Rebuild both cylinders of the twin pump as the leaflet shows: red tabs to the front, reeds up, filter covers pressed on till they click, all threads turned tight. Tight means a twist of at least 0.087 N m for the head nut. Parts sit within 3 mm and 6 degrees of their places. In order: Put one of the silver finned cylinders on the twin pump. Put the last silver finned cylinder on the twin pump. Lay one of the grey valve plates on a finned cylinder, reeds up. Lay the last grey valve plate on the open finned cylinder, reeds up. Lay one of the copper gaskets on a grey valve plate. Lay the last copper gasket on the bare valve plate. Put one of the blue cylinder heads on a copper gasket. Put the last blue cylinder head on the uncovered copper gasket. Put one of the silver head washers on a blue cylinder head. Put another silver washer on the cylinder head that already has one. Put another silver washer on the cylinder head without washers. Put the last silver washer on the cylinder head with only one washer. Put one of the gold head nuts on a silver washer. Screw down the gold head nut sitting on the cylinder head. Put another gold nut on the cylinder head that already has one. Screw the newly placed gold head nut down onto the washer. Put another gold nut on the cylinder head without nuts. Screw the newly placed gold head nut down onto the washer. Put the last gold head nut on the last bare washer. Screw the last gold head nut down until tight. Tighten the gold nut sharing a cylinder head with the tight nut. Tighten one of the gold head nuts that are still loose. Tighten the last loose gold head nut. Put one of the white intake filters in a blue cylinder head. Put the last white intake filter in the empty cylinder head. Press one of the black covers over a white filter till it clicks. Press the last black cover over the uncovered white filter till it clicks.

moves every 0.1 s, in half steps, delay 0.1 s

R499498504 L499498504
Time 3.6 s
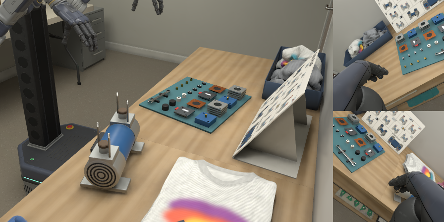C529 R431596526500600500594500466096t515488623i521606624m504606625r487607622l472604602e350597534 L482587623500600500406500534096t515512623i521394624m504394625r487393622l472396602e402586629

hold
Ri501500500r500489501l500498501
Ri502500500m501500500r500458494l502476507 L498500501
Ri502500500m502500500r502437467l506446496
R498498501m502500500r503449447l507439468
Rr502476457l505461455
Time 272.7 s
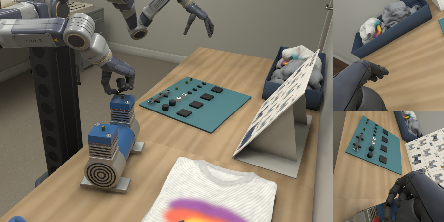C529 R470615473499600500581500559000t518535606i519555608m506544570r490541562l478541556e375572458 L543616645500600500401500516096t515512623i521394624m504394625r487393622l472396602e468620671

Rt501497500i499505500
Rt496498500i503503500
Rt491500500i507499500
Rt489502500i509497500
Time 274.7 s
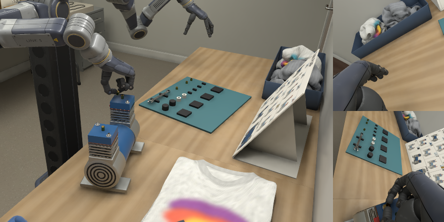C529 R470615473499600500581500559001t519534606i519556608m506544570r490541562l478541556e375572458 L543616645500600500401500516096t515512623i521394624m504394625r487393622l472396602e468620671

Rt498498500i501503500
Rt493500500i506501500
Rt490502500i509498499
Rt490502500i507497500
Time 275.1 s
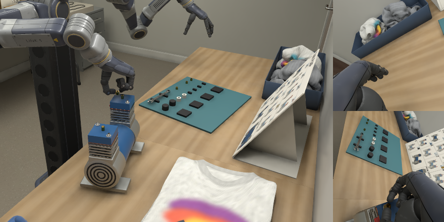C529 R470616473499600500581500559005t515533606i522560608m506544570r490541562l478541556e375572458 L543616645500600500401500516096t515512623i521394624m504394625r487393622l472396602e468620671

Rt496503500i503495500
Rt501506499i498493499
Rt505508498i495491497
Rt506506499
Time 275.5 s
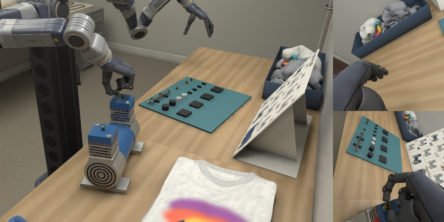C529 R470616473500600500581500559000t510537606i526553607m506544570r490541562l478541556e375572458 L543616645500600500401500516096t515512623i521394624m504394625r487393622l472396602e468620671

Rt506505498
Rt507505498
Rt507505497i496495496
Rt507506497
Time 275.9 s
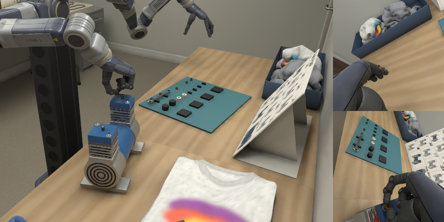C529 R470615473500600500581500559000t511536607i525553608m506544570r490541562l478541556e375572458 L543616645500600500401500516096t515512623i521394624m504394625r487393622l472396602e468620671

Ri496495496
Rt506506496i497494496
Rt506507496
Rt506507496
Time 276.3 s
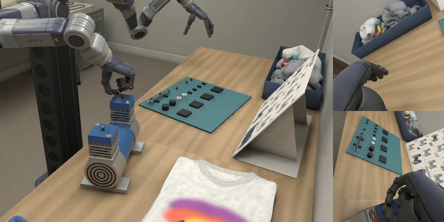C529 R470615473500600500581500559000t516535606i519555609m506544570r490541562l478541556e375572458 L543616645500600500401500516096t515512623i521394624m504394625r487393622l472396602e468620671

Rt503500499i499500499
Rt503499499i499503499
Rt503498499i500505499
Rt500498500
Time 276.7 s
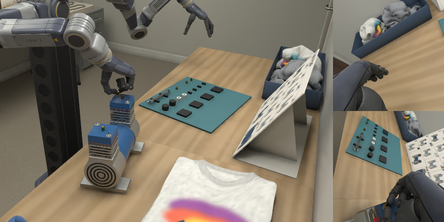C529 R470616473499600500581500559002t519534605i518558608m506544570r490541562l478541556e375572458 L543616645500600500401500516096t515512623i521394624m504394625r487393622l472396602e468620671

Rt495499500i504502500
Rt491500500i508498500
Rt490502500i509496500
Rt494503500i505496500
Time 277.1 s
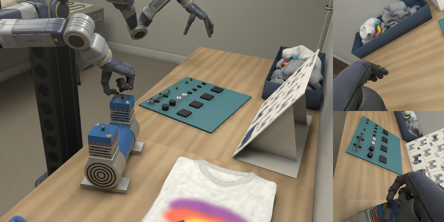C529 R470616473499600500581500559004t513533605i524559608m506544570r490541562l478541556e375572458 L543616645500600500401500516096t515512623i521394624m504394625r487393622l472396602e468620671

Rt499505500i499494499
Rt504507499i496492498
Rt506508498i495492497
Rt506506498
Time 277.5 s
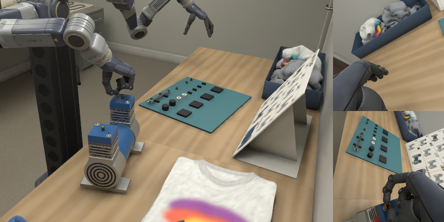C529 R470616473500600500581500559000t510536606i526553607m506544570r490541562l478541556e375572458 L543616645500600500401500516096t515512623i521394624m504394625r487393622l472396602e468620671

hold
Rt506505497i496495496
Rt506505497
Rt507506496i496495496
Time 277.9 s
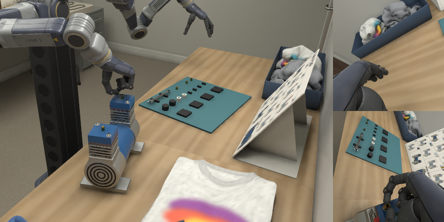C529 R470615473500600500581500559000t512536607i524554608m506544570r490541562l478541556e375572458 L543616645500600500401500516096t515512623i521394624m504394625r487393622l472396602e468620671

Rt507506497
Rt507506497
Ri499494497
Rt506507497
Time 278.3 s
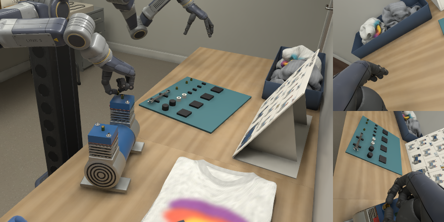C529 R470615473500600500581500559000t516535606i520555608m506544570r490541562l478541556e375572458 L543616645500600500401500516096t515512623i521394624m504394625r487393622l472396602e468620671

Rt503505498i500495497
Rt503501499i500500498
Rt503498500i500504499
Rt503497500i500505499
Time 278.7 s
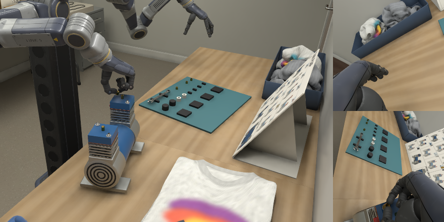C529 R470615473499600500581500559000t518535605i519556608m506544570r490541562l478541556e375572458 L543616645500600500401500516096t515512623i521394624m504394625r487393622l472396602e468620671

Rt501497500
Rt499499500
Rt498500500i501500500
Rt501500500i500499500
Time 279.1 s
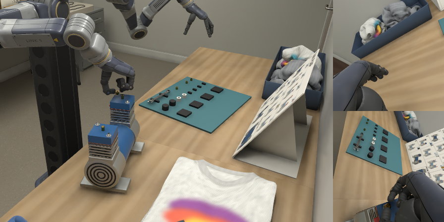C529 R470616473499600500581500559005t519532606i519560607m506544570r490541562l478541556e375572458 L543616645500600500401500516096t515512623i521394624m504394625r487393622l472396602e468620671

Rt499500500i499501500m500500502r500500501
Rt499499501i499502501m500499504r500499503l501498503
Rm500499504
R502492507t499497501i499504500m500500502r500500502l501499503
R508478523500504500500m500500501r500500501
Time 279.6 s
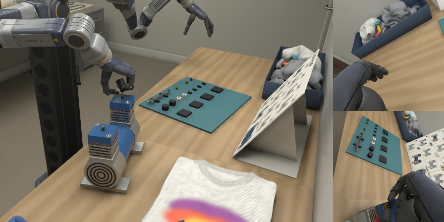C529 R470615473499600500581500559007t518531606i518562608m506543574r490540565l479539558e375571458 L543616645500600500401500516096t515512623i521394624m504394625r487393622l472396602e468620671

R519470546500510500500l500500501e515470491
R534478575501514498500e533462486
R543492594500518500500e547454479
R545504601500520500500e568454477
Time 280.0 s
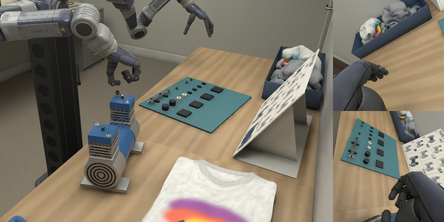C529 R476611486499600500585500552010t518529607i517565608m506543574r490540566l479539559e382563455 L543616645500600500401500516096t515512623i521394624m504394625r487393622l472396602e468620671

R545512601499520498500e584450479
R546522599499520498500e604448482
R545530597501520498500
R543532596501518498500e635510492
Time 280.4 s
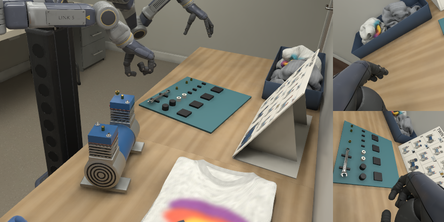C529 R486615507499600499592501539010t518529607i517565608m506543574r490540566l479539559e404553451 L543616645500600500401500516096t515512623i521394624m504394625r487393622l472396602e468620671

R543536596501518498500e645540501
R543538594501520498500
R543540594501522498500
R543540594501520498500
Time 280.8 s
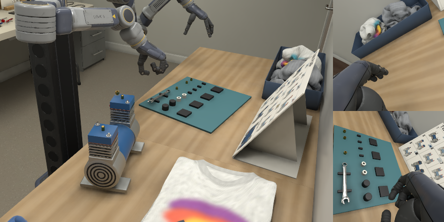C529 R496623528499600499597501525010t518529607i517565608m506543574r490540566l479539559e437562454 L543616645500600500401500516096t515512623i521394624m504394625r487393622l472396602e468620671

R543538594501520498500e632546570 Le500498500
R542538592501520498500e619542583
R541540594501520498500e606538592
R541540594501520498500e592536599
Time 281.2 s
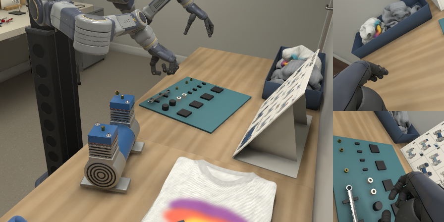C529 R506632549500600500599501511010t518529607i517565608m506543574r490540566l479539559e463571472 L543616645500600500401500516096t515512623i521394624m504394625r487393622l472396602e468620671

R542540592501518498500e575538605
R540540589500518500500e562534608
R535538580500516500500
R526536559501512498500
